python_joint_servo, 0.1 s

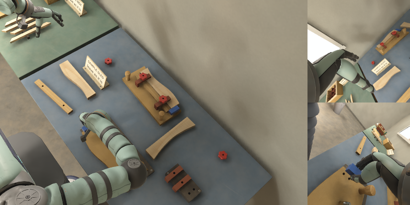R joints 71 29 -90 98 83 -40 5, 351 66 892, 0 0 -100, -1 100 0, 17, tips 13 22 104, 18 51 105, 4 52 105. L joints 3 131 13 122 121 -57 60, 405 317 1240, 0 0 -100, -100 0 0, 81, tips 13 10 103, 18 -89 104, 3 -90 105. Torso joints 335. Base. Camera 163 -527 2066, 36 37 -86, 77 -64 5
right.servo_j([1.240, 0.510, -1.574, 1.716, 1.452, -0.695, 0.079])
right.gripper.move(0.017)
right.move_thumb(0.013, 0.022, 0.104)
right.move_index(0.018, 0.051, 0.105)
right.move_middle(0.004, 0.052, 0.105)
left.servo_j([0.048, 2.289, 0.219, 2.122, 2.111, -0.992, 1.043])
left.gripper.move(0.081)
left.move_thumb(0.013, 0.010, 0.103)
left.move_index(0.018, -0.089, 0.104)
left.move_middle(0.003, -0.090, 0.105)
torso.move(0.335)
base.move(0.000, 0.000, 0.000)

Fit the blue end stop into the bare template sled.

right.servo_j([1.213, 0.496, -1.581, 1.686, 1.432, -0.677, 0.058])
right.gripper.move(0.002)
right.move_thumb(0.016, 0.042, 0.098)
right.move_index(0.017, 0.036, 0.100)
right.move_middle(0.003, 0.045, 0.102)
left.servo_j([0.049, 2.286, 0.216, 2.121, 2.110, -0.993, 1.041])
